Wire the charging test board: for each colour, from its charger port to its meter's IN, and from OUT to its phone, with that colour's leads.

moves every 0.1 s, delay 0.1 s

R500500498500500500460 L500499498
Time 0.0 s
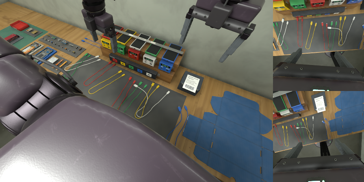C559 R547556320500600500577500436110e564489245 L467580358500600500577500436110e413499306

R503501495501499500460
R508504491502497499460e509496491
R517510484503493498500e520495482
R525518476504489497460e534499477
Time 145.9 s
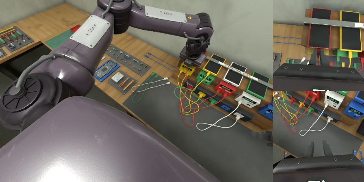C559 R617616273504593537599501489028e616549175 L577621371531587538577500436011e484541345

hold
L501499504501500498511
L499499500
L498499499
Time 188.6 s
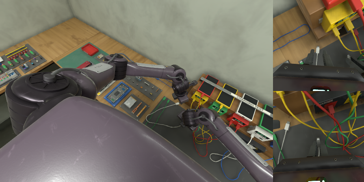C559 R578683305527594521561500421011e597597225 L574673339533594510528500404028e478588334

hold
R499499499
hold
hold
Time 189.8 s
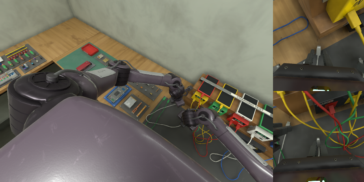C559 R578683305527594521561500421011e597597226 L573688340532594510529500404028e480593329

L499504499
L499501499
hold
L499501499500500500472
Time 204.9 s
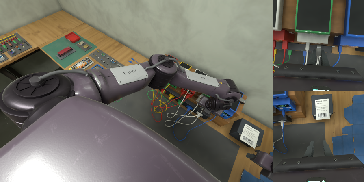C559 R626645254522594527577500437028e609554164 L602664320523594526576500435014e517572314

L501499503
L502499503500500500500
L502499505
L503499506
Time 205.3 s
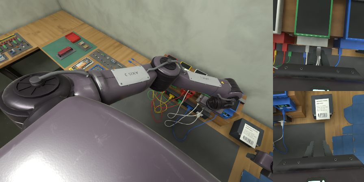C559 R626645254522594527577500437028e610554165 L604664322522594526576500435014e519572312

L504499507
L505499508
L506499510
L505499509
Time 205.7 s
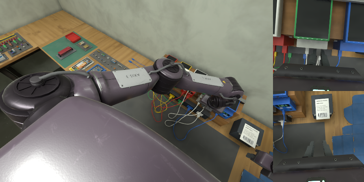C559 R626645254522594527577500436028e610555165 L606664323521594525576501435014e521572310

hold
hold
hold
L502500505501500498511
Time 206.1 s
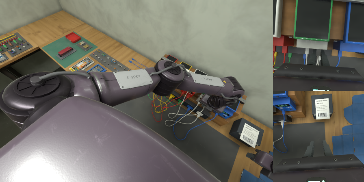C559 R627645254522594527577500436028e611555166 L606664324520595525576501435014e522572308

L499500501e495498508
L498500500e496497507
R497499501 L497498500
R491498506 L494488497
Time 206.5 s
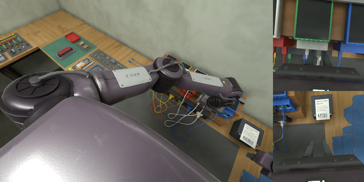C559 R626645254521594526577500437028e609555164 L605664323522594526576500435025e520571309

R485497514500499500500 L489477497
R475497529 L481464502
R467498543500498499500e516519545 L473454509
R462498551 L466452517
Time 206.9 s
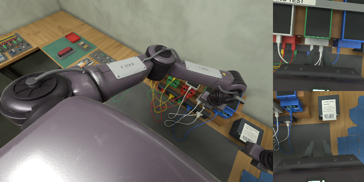C559 R618645264521594527578501438028e612558172 L600652324522594526576500435025e515567320

R461497552499498500500 L460455523500500500503e467476536
R463498546 L454464527
R469497538500498500500 L449475530500499500500
R478498526 L447489533500498500500
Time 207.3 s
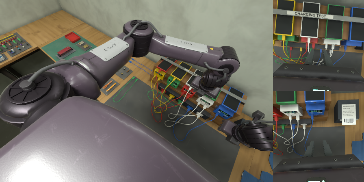C559 R603644284520594527580500440028e617567195 L582635333523594526576500435028e500557335

R487498515 L447501535500498500500
R493499506 L448512535500497500500e450502516
L450519534500497500500e452503511
L456519529501497500500
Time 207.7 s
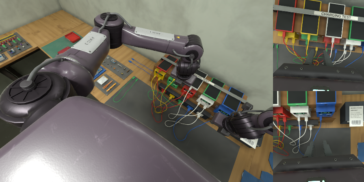C559 R599644290520594527580500441028e617569206 L560637349523594527578499438028e477557345

L463517524501497500500
L474511517
L484506510500499500500
L493502504
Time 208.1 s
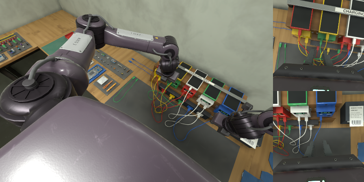C559 R599644290520594527580500441028e618569205 L547643359522593529580500440028e461559347

hold
L499500499
hold
B500501500
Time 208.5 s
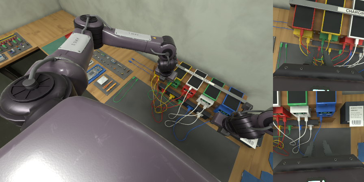C559 R599644290520594527580500441028e617569206 L545644360522593529581500441028e459559348

R499499500 B500506500
B500514500
B500524500
B500534500
